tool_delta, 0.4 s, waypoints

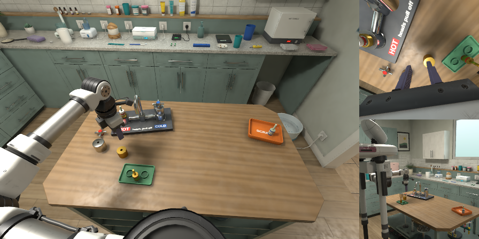R -257 508 414, 0 100 1, 72 1 -69, 38. Base. Head -4 46. Camera 1462, 0 72 70, 100 0 0

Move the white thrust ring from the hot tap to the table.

R575401459500499500500
